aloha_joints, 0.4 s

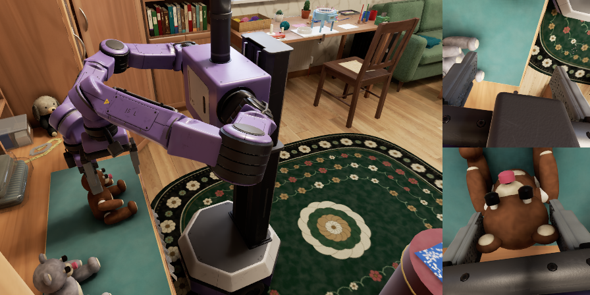R joints 104 -3 75 68 81 97 -151, 498 95 151, -1 1 -100, -15 99 1, 78. L joints 129 58 68 116 -30 -113 2, 427 219 260, 0 0 -100, -100 -1 0, 94. Torso joints 668. Base. Camera 398 822 757, -31 -73 -61, -92 40 0
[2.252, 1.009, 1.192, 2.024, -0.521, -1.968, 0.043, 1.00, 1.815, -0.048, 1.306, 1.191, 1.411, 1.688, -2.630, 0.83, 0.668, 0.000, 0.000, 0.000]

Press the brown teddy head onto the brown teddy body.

[2.255, 1.008, 1.192, 2.022, -0.517, -1.970, 0.043, 1.00, 1.822, -0.046, 1.308, 1.198, 1.417, 1.699, -2.633, 0.71, 0.667, 0.000, 0.000, 0.000]
